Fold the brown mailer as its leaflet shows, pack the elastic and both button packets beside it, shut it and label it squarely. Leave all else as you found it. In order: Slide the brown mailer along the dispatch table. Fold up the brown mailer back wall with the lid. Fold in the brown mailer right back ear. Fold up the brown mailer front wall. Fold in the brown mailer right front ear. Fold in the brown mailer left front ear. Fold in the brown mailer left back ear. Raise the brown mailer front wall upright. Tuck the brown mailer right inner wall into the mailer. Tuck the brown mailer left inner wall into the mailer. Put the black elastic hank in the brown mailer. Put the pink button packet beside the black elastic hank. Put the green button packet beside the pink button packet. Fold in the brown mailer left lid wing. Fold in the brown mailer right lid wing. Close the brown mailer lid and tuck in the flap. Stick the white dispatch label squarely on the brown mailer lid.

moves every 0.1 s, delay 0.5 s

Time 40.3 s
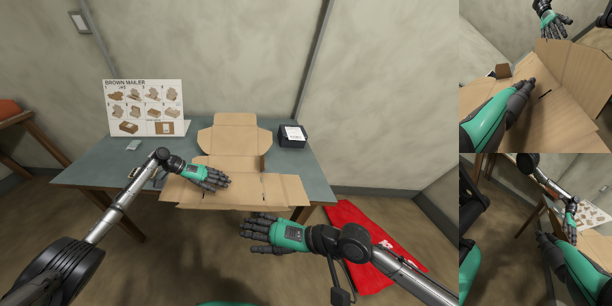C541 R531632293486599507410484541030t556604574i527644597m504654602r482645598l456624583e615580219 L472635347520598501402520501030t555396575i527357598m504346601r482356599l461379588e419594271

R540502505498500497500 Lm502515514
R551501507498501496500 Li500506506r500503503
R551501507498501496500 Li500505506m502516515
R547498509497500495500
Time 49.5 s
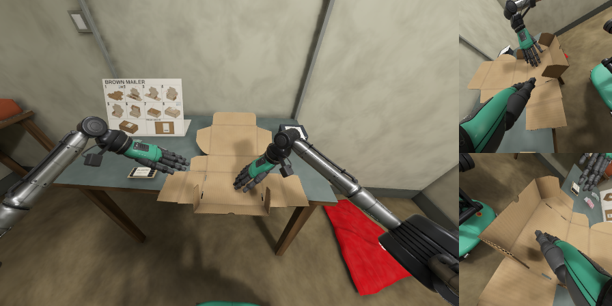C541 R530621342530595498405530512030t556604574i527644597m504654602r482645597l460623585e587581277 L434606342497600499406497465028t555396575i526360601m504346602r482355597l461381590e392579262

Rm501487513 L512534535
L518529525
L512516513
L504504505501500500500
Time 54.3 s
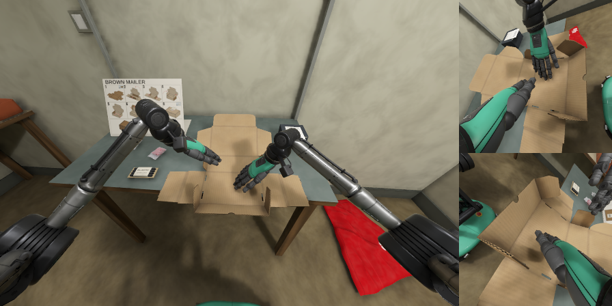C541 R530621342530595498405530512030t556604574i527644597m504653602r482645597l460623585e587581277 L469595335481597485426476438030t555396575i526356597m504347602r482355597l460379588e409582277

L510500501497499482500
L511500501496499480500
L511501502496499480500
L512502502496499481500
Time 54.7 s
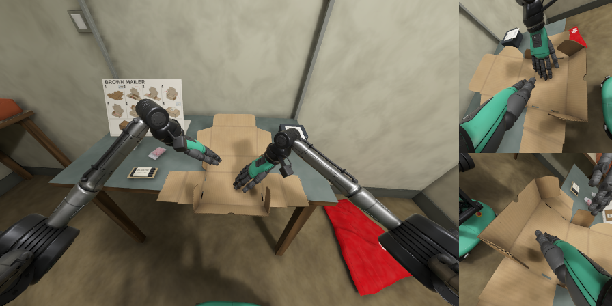C541 R530621342530595498405530512030t556604574i527644597m504653602r482645597l460623585e587581277 L469595335481597485425476438030t555396575i526356597m504347602r482355597l460379588e409582277

L512501501496499481500
L512501501496499481500
L511505509495499481500
L510511522492500482500
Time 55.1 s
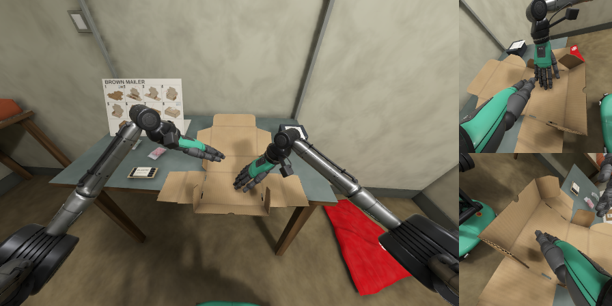C541 R530621342530595498405530512030t556604574i527644597m504654602r482645597l460623585e587581277 L474595335506598481422492438030t555396575i526356597m504347602r482355597l460379588e409587272

Rm500487512 L508515534490501483500
L508517539490501483500
L509517539490501483500
Rm500487512 L509517537490501484500l500501500
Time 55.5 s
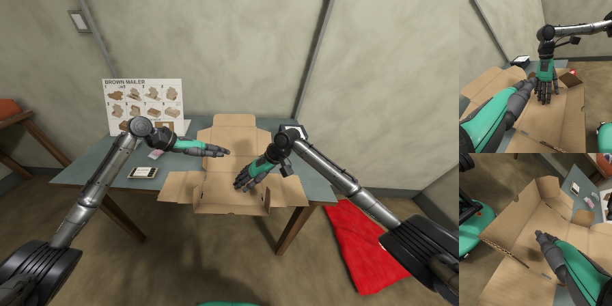C541 R530621342530595498405530512030t556604574i527644597m504654602r482645597l460623585e587581277 L480595335532592476423510437030t555396575i526356597m504347602r482355597l460379588e413592268

L508515535491501485500
L507515531492500486500
L507514522493500489500l499496495
Rm500486513 L504514504497501494500
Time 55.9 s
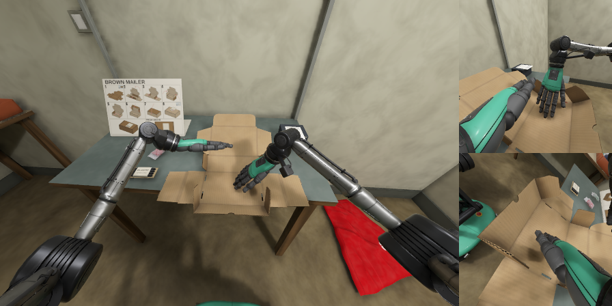C541 R530621342530595498405530512030t556604574i527644597m504653602r482645597l460623585e587581277 L483600348553577464427521435030t555396575i526356597m504347602r482355597l460379588e423591276

L500511489501502499500
L497507482504504502500l500497496
L496503481506506502500
L496502481506508502500
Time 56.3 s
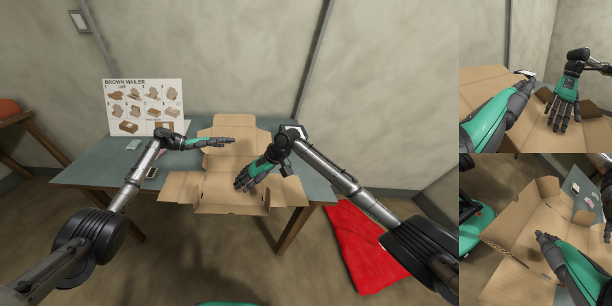C541 R530621342530595498405530512030t556604574i527644597m504653602r482645597l460623585e587581277 L487606361568557454431528433030t555396575i526356597m504347602r482355597l461382591e434582288

Rm500486513 L496503481506509502500
L496503481507509502500m500500499
Rm500486514 L495504481507508502500
L495506481507508501500
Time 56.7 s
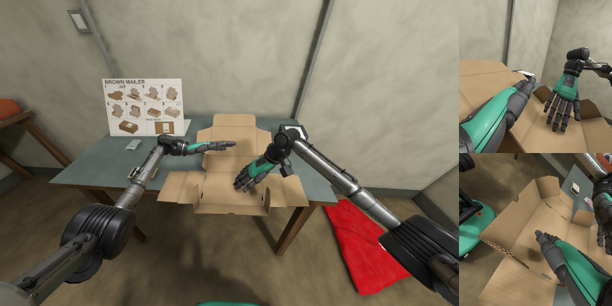C541 R530621342530595498405530512030t556604574i527644597m504653602r482645597l460623585e587581277 L487609357567557453429531437030t555396575i526356597m504347602r482355597l461380589e433587284

L495508482507509501500
Rm500486513 L495510483507509500500
L495511483506508500500
L496513483506508500500
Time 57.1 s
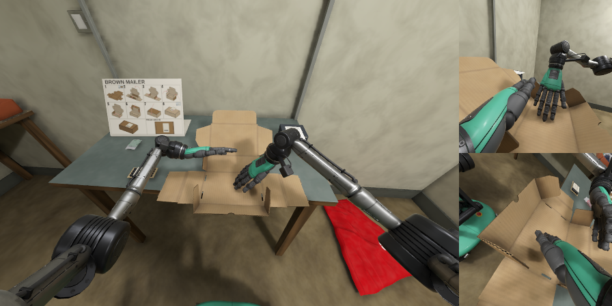C541 R530621342530595498405530512030t556604574i527644597m504653602r482645597l460623585e587581277 L485610348559565452421534449030t555396575i526356597m504347602r482355597l461380588e430590280

L496515484505508500500
Rm501487513 L497516488502506500500
L498514492500503500500
L499511496
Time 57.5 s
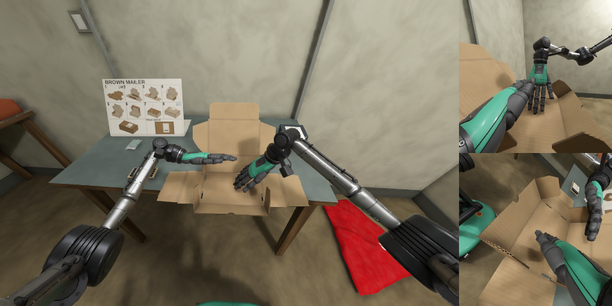C541 R530621342530595498405530512030t556604574i527644597m504653602r482645597l460623585e587581277 L483613341552571453415538464030t555396575i526356597m504347602r482355597l461379588e427593276

Rm501487512
hold
Rm502488512
Rm502487513 L500507502
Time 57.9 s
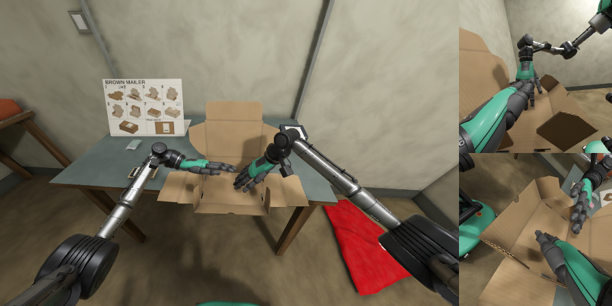C541 R530621342530595498405530512030t556604574i527644597m504653602r482645597l460623585e587581277 L481617335547576456412540476030t555396575i526356597m504347602r482355597l461379588e426595273

L500510502
Rm502487513 L500513502
Rm502487512
hold
hold
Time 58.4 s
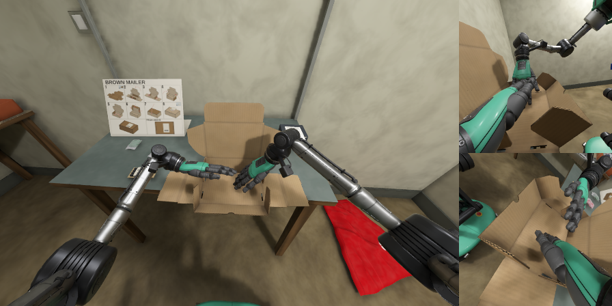C541 R530621342530595498405530512030t556604574i527644597m504654602r482645597l460623585e587581277 L481618334546577457411540477030t555396575i526356597m504347602r482355597l461379588e425596272

Rm503486513 L499510499
L499510495
Rm503486513 L499509496
hold
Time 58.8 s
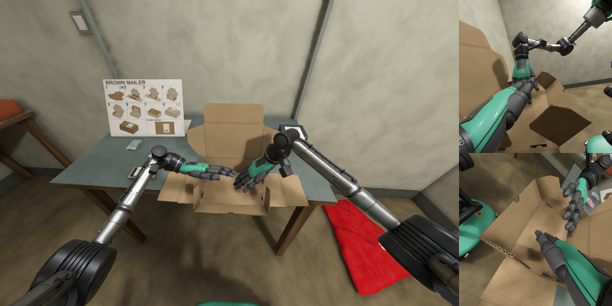C541 R530621342530595498405530512030t556604574i527644597m503654601r482645597l460623585e587581278 L481619334546579459411540477030t555396575i526356597m504347602r482355597l461379588e425596272

hold
hold
Rm503486513 L501500510491499499500
L503494517489498499500l500501500
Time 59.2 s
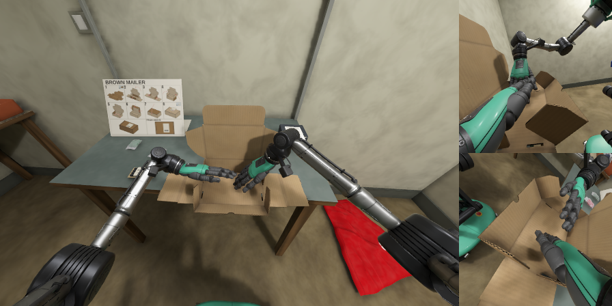C541 R530621342530595498405530512030t556604574i527644597m504653602r482645597l460623585e587581277 L481620332546578458411540477030t555396575i526356597m504347602r482355597l461379588e424597270

L503491522487497499500
L504491522487496499500l500501500
Rm503486514 L503490524486495498500l499496495
L503488527486494498500
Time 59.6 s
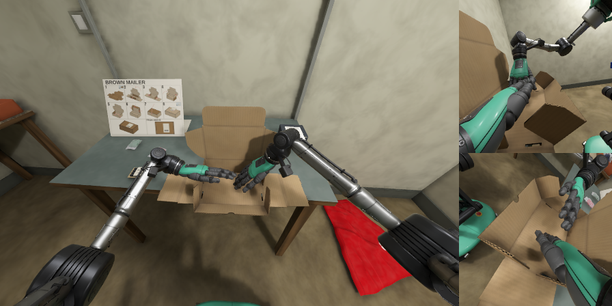C541 R530621342530595498405530512030t556604574i527644597m504653602r482645597l460623585e587581277 L481619333547577457412540476030t555396575i526356597m504347602r482355597l461379588e425597271

L504486535484492498500
R503509499m501486513 L505486541484492498500
L504492536487494498500
L502501526491496499500
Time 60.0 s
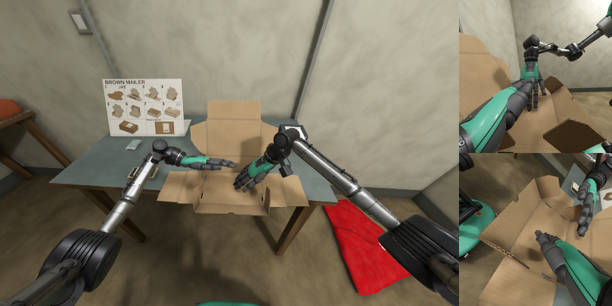C541 R530621342530595498405530512030t556604574i527644597m505653602r482645597l460623585e587581277 L482613341550571451414537466030t555396575i526356597m504347602r482355597l461382591e428592278

L500505516495497500500e520448528
Rm500486513 Le514460519
hold
Rm500487513 L500502501500500501500
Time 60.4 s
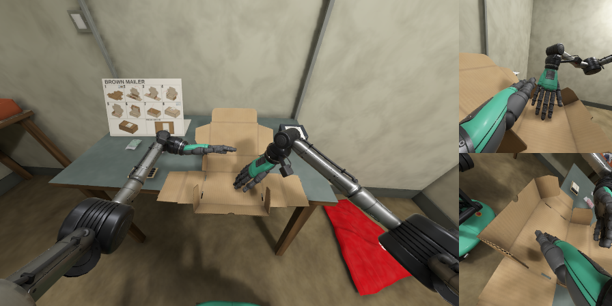C541 R530621342530595498405530512030t556604574i527644597m506653602r482645597l460623585e587581277 L484608355557559443419532451030t555396575i526356597m504347602r482355597l461380588e435578292

Rm500487513
Rm500487513
L500504499499500500500e493521490
Rm499487512 L501507494499499500500e486540481
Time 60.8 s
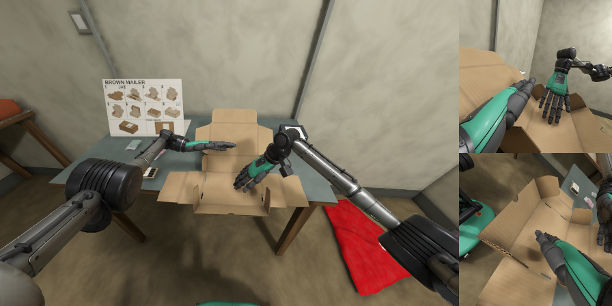C541 R530621342530595498405530512030t556604574i527644597m505653602r482645597l460623585e587581277 L484609359559556442420530447030t555396575i526356597m504347602r482355597l461380588e440563300

Rm499487512 L500509488500500500500e484542477
L499505484504502500500
L498504482507504500500
L498504481508506500500
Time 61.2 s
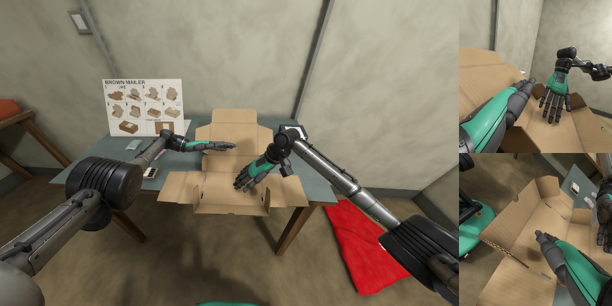C541 R530621342530595498405530512030t556604574i527644597m505654602r482645597l460623585e587581277 L484609359559556442420529447030t555396575i526356597m504347601r482355597l461379588e440566298

L497505481509506501500
L497507481509506501500
L497509482508505500500
L497510482507505500500
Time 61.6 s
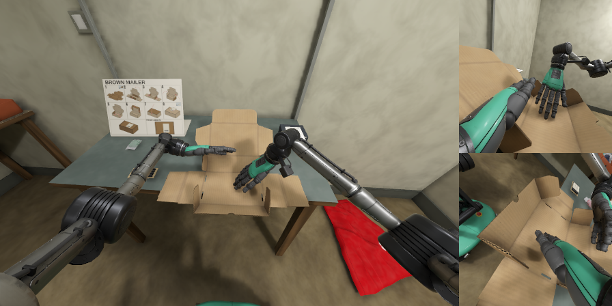C541 R530621342530595498405530512030t556604574i527644597m504653602r482645597l460623585e587581277 L484612352557560443419531451030t555396575i526356597m504347601r482355597l461379588e434581289

L497511483506505500500
Rm500487513 L498513486505504500500
L498514488504504500500
L498515488503504500500
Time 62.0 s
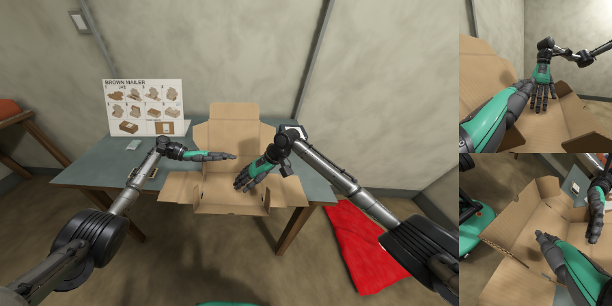C541 R530621342530595498405530512030t556604574i527644597m504653602r482645597l460623585e587581277 L482614345551568448414536463030t555396575i526356597m504347601r482355597l461379588e429588282

L498514490501503499500
L499511495
hold
hold
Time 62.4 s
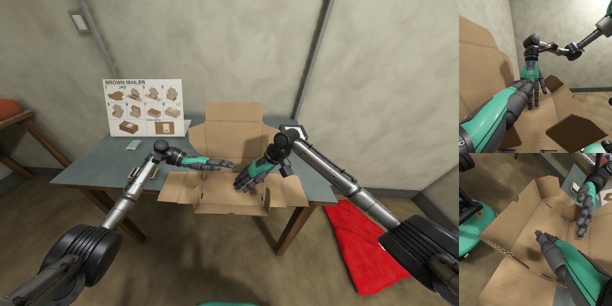C541 R530621342530595498405530512030t556604574i527644597m504654602r482645597l460623585e587581277 L481617339547575453412539472030t555396575i526356597m504347601r482355597l461379588e427592277

R508488497498500494500 L500508502
R514467494498500496500 L500510501l500501500
R523455492499501502500m501489510
R528458489500502509500m500508493 Ll500501500
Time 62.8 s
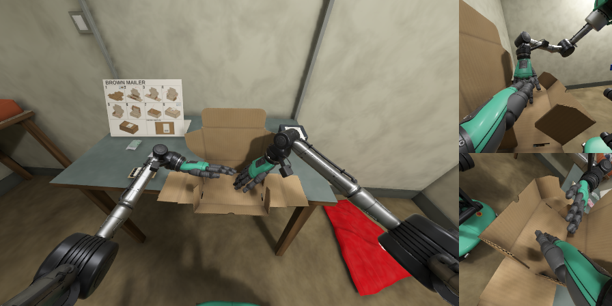C541 R530621342530595498405530512030t556604574i527644597m504654602r482645597l460623585e587581277 L481619336546577456411540477030t555396575i526356597m504347601r482355597l461379588e426594274

R524471480501502514500m500512488 Ll499496495
R515484471501500517500m500511489
R508493465501500517500m500504495
R504499462501500516500m500502498
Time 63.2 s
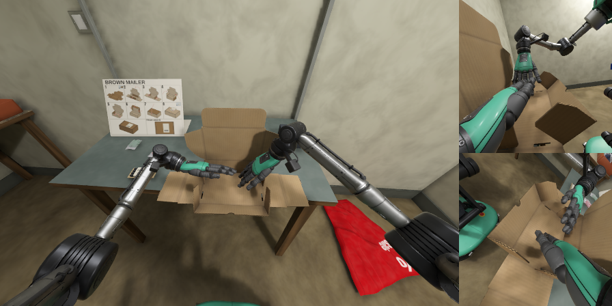C541 R535610339529596497405529512023t556604574i527644597m504640615r482645597l460623585e592578276 L481619336546577457411540477030t555396575i526356597m504347601r482355597l461381590e425595274

R497508457501500514500
R492515453501499512500
R489519451501499511500m500500499
R488520451500500511500m500501499
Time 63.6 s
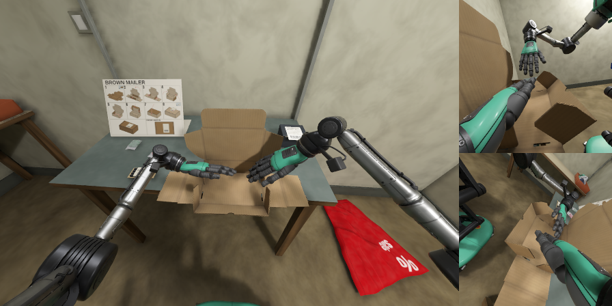C541 R541602329507600500401507514030t556604574i527644597m504653603r482645597l460623585e604580262 L481619336546578457411540477030t555396575i526356597m504347601r482355597l461380589e425595274

R486520453500500511500m500500499
R483520457500500510500
R472522469500500507500m500499501
R461525481500501504500
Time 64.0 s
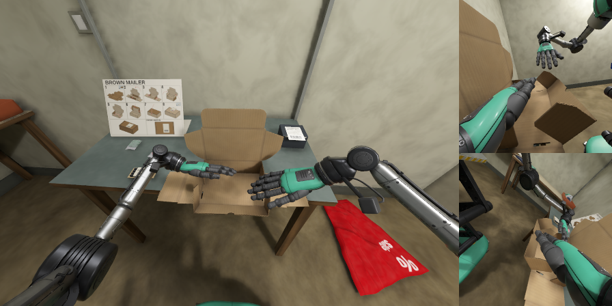C541 R539607310488599503402488514030t556604574i527644597m504653602r482645597l460623585e614580241 L481619336546578457411540477030t555396575i526356597m504347601r482355597l461380588e425595274

R454526489500502503500
R454526490500503503500
R457529494500503503500
R461532500500504502500
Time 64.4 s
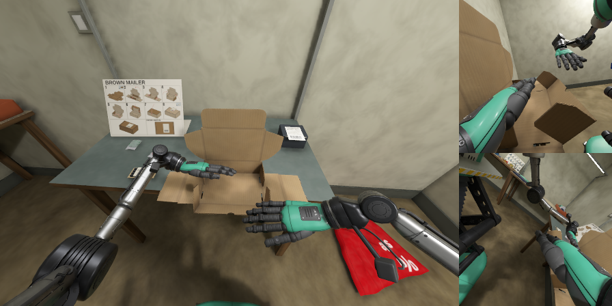C541 R531615292475597504404475514030t556604574i527644597m504653602r482645597l460623585e617578224 L481620336546578457411540477030t555396575i526356597m504347601r482355597l461380588e425595274

R471528512
R481519522500502500500
R490506525500502499500
R495495522500503499500
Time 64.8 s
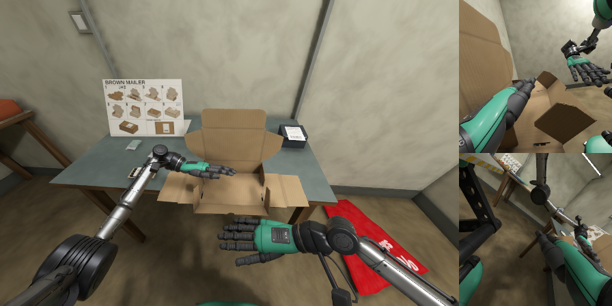C541 R512626287472596505406471517030t556604574i527644597m504653602r482645597l460623585e607590223 L481620336546578457411540477030t555396575i526356597m504347601r482355597l461379588e425595274

R499487519500503499500e492505510
R500485518500502499500
R500486519
R500489521
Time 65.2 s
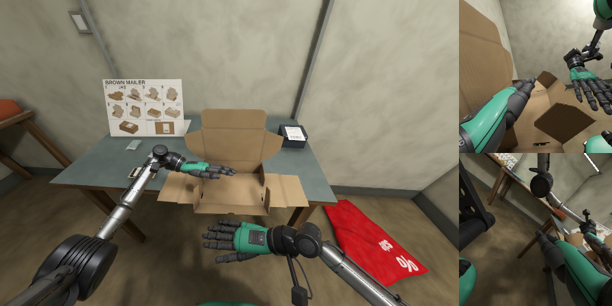C541 R503634293472596506406471520030t556604574i527644597m504653602r482645597l460623585e597598228 L481620336546578457411540477030t555396575i526356597m504347601r482355597l461379588e425595274

R501494523
R501498523 L500509501495501499500
R500500516l499501499 L500511502500500499500
L500514502505500499500
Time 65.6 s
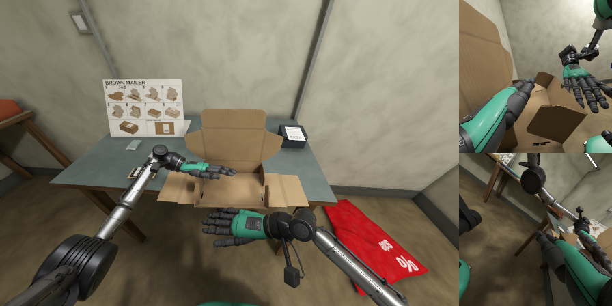C541 R503629300473596507407473523030t556604574i527644597m504653602r482645597l460623586e595600233 L481620336546578457411540477030t555396575i526356597m504347601r482355597l460379588e425595274

Rl497501498 L501516502510500499500
Rl496502497 L501518504513500499500
Rl496501498 L501518505515500499500
L500517505514500499500l500501500
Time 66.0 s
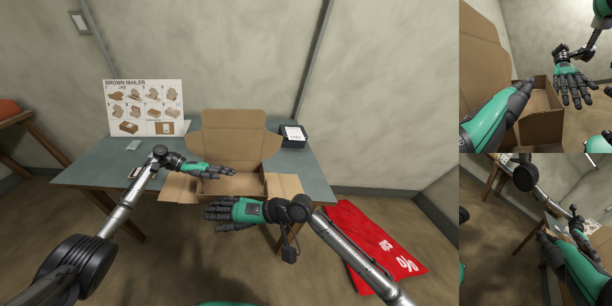C541 R503627308473596507407472523030t556604574i527644597m504653602r482645597l462623586e592600239 L481620336546579459411541479030t555396575i526356597m504347601r482355597l460379588e425595273

Rl496501498 L500514503508500499500t499499500
Rl497500498 Ll500501500
Rl500500499 Lt501500500l499496495
Rl501499501 Lt502501500
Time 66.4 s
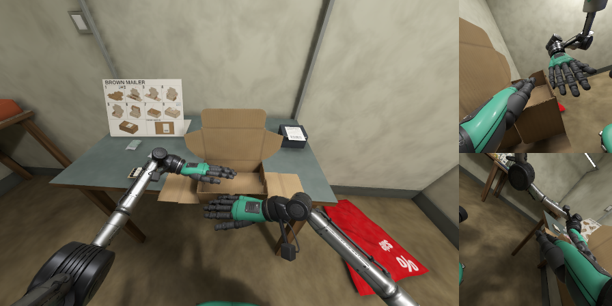C541 R503627308473596507407472523030t556604574i527644597m504653602r482645597l461623585e592600239 L481624339546586479411544488030t555396575i526356597m504347601r482355597l460379588e424597269

R500500501i500501498l502500502
Rt510492504i499497504m500498502r500499501 Lt502501500
Rt523468521i497485515m500489510r501494506l502498502
Rt514438538i496475520m500475518r503482515l504494507
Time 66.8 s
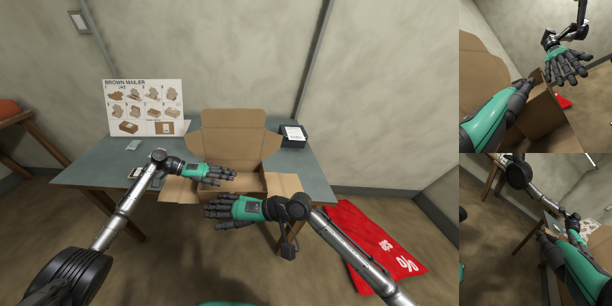C541 R503627308473596507407472523030t556604574i527644597m504653602r482645597l458623584e592600239 L481626340546588486411545492029t554395574i526356597m504347601r482355597l461382591e424597268

Rt479415545i496473519m500464518r504473519l507491509 Lt502501500
Rt441415529m500466512r504473516l509485513
Rt446446512i498486507r502483508l507489509 Lt502501500
Rt468472498r501489504l504494505
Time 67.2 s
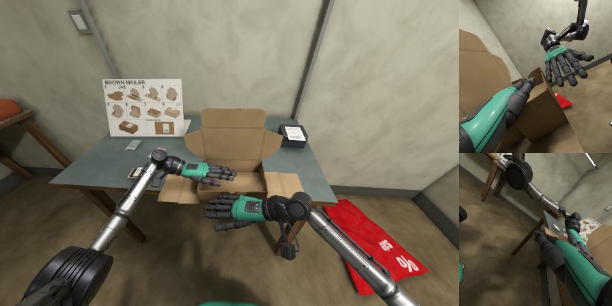C541 R503627308473596507407472523035t567594580i526639603m504650606r482643599l460623586e592600239 L481625340545588486411545492029t555396574i526356597m504347601r482355597l460380589e424597268

Rl502497502 Lt501500500
Rt496495498m500499500l501497502
Lt501500500
hold
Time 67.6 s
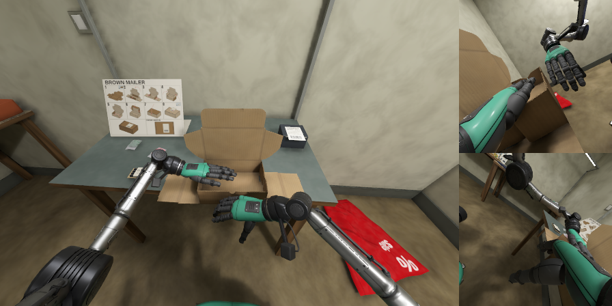C541 R503627308473596507407472523096t527498626i521611622m504609625r487612620l470608599e592600239 L481625340545588486411545492029t555396574i526356597m504347601r482355597l460380588e424597268

Rt499500500 Lt502501500
Lt501501501
hold
hold
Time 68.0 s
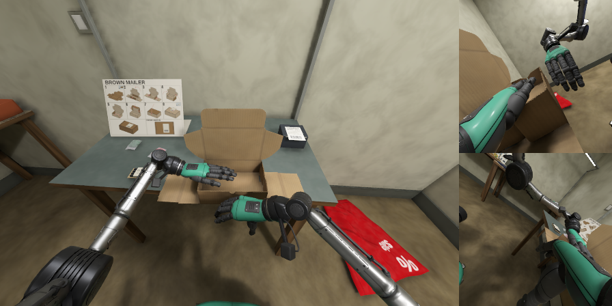C541 R503627308473596507407472523096t516487623i521606624m504607625r487607621l471604602e592600239 L481626340546588486411545492029t556396574i526356597m504347601r482355597l460380588e424597268

R514484501501500502500t500509502i500494501m500497500r500497500l500498501
R527468501501500504500t500514502i500488501m500491500r500491500l501494503
R535461501501500505500t500516501i500486501m500487500r500488500l501492505 L501510499
R536466501500500505500t500512500i500488500m500488500r500488500l501493504
R542480503500500503500t500505500i500495500m500488500r500488500l500491504e522485485
R548494506500501502500t500505500i500496500m500495500r500495500 Lt500500499
R552502507500501502500i500496500m500495500r500495500l500493502
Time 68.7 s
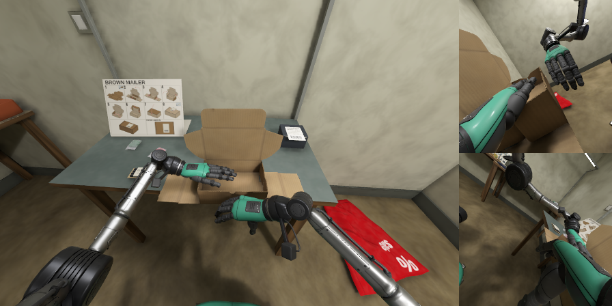C541 R507622308472596508407470523096t515492624i521601625m504605625r487605622l472603603e597598238 L481625340546588486411545492030t557397575i526356597m504347601r482355597l460379588e424597268

R553503508500501502500t500505500i500498500m499500500r500497500l500496501 Lt499500499
R553503507500501502500t500514499i500494500m500497500r500497500 Lt499500500
R550503509500501502500t500501500i500499500m500499500l500499500
R538505521t500496500m500498500 Lt502501500
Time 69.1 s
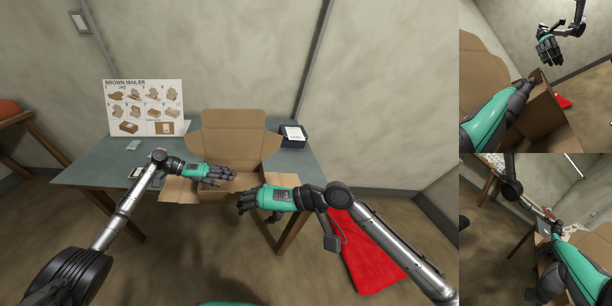C541 R523611309466594509409465523067t515506625i521588625m504589625r487589621l472592608e606591232 L481625340546588486411545492030t557397575i526356597m504347601r482355597l460379588e424598268

R524506536500501501500
R512507547 Lt503501501
R506507552500501501500 Lt502500501
R504507553 Lt500500501
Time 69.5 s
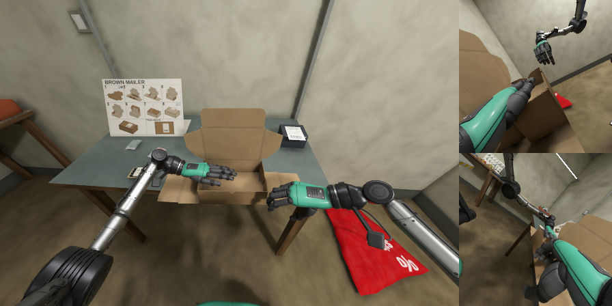C541 R544612312463592511411462525053t515516624i521583625m504586625r487586621l472587609e611586225 L481625340545588486411545492029t554396574i526356597m504347601r482355597l460379588e424597268

R503508549500502500500 Lt501500500
R502511533 Lt502501500
R501514516 Lt502501500
R500514505 Lt501501500
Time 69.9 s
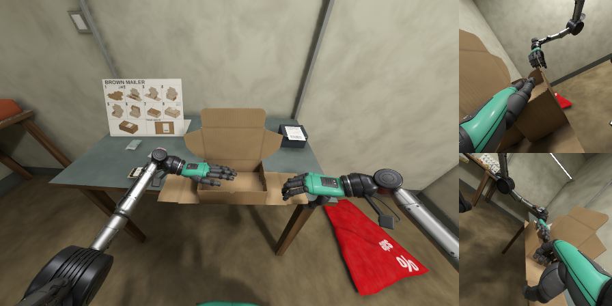C541 R554614327461592511412460525060t515510624i521584625m504585625r487585622l472587609e607588240 L481625340545588486411545492030t556396574i526356597m504347601r482355597l460379588e424597268

R499512503 Lt499500500
R499511500500501500500t499499500
R498511497t498498500 Ll500501500
R498510493500502501500t498497500 Lt500500501
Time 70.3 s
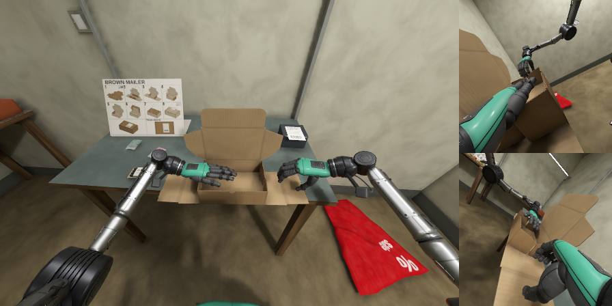C541 R555618343461591511413459527060t515510624i521584625m504585625r487585622l472587609e601589252 L481625340545588486411545492030t557397574i526356597m504347601r482355597l460379588e424598268

R497510490500503501500t499496501 Ll500498497
R497510489500504501500t501495501
R497509489499503502500t505493501 Lt501500500
R497509492499502502500t510491501 Ll499497496
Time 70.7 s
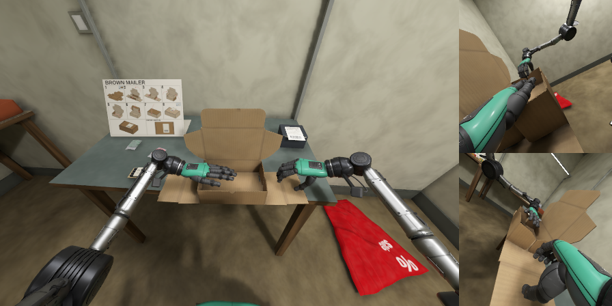C541 R555619344462592512413460527058t516512624i521584625m504585625r487585622l472587609e601590252 L481625340545588486411545492030t556396574i526356597m504347601r482355597l460379588e424597269

Rt513490501
Rt515489501 Lt499500500
Rt516488501 Lt501500500
R498508497t517487501 Lt500500499
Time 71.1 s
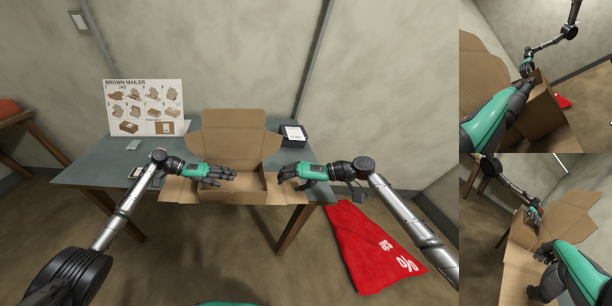C541 R555620341463592515413460531055t506515623i521584625m504585625r487585622l472587609e603590247 L481625340546588486411545492030t556396575i526356597m504347601r482355597l461380589e424598269

R498508494t517486501 Lt501500500
R498508491t516486501 Lt500500501
R498508489t513485500
R499508489t511485500 Lt500500501
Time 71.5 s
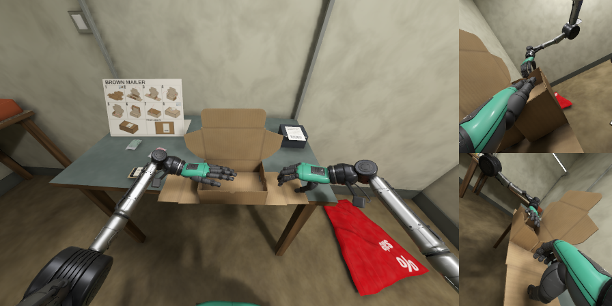C541 R555620340463592516414460531055t508515623i521584625m504585625r487585622l472587609e603590245 L481625340546588486411545492029t556396574i526356597m504347601r482355597l460380589e424597268

R499508490t510485499
R499508491t508485499
R499508493t506485499 Lt499500500
Rt505485499
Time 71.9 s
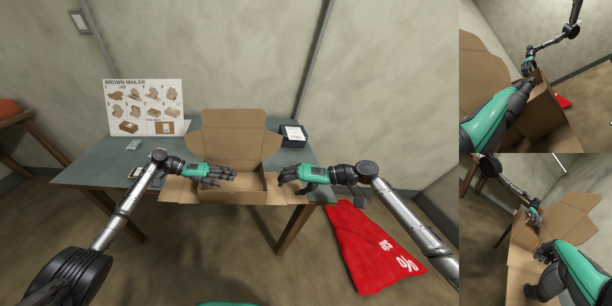C541 R555619338463591516414460531057t517513625i521584625m504585625r487585622l472587609e604590244 L481625340545588486411545492030t557396574i526356597m504347601r482355597l460380589e424598268

Rt504484499
hold
R500507498t503484498 Lt500499500
R500498498t502484498
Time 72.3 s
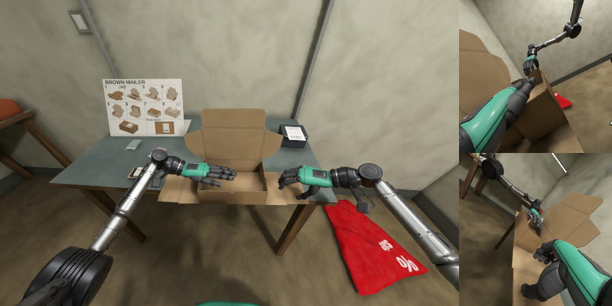C541 R554619335463591516414460531059t519511625i521584625m504585625r487585622l472587609e605590241 L481625340545588486411545492030t556396575i526356597m504347601r482355597l460380589e424598268

R501490501t502484498 Lt502501500
R503489520t500490499
R505493540500499501500t496507501
R506498552t495513501
R507500555500498500500t496512501 Lt501500500
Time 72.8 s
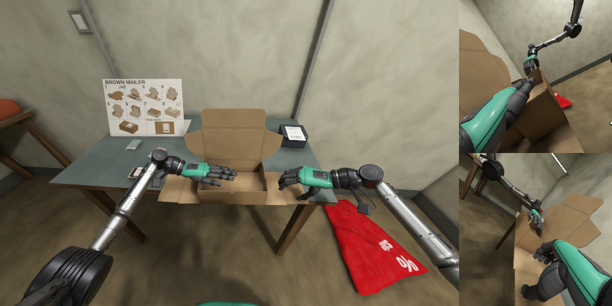C541 R554619334463592515414460532065t520504624i521584625m504585625r487585622l472587609e605590241 L481625340545588486411545492029t555396574i526356597m504347601r482355597l460380588e424598268

R507502555t498507500 Lt500500501
R505504552
R502508541 Lt500501500
R501512528 Lt499500500
